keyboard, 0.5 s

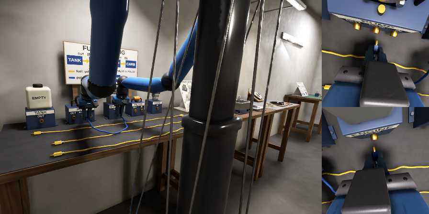R -258 292 1090, -18 95 25, 80 -1 60, 17. L -418 293 969, -20 95 25, 80 1 60, 17. Base. Camera 1206, 1 21 98, 100 -6 0

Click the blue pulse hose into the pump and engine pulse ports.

R> a1 f1 w11 x17 L> a11 w3 x17
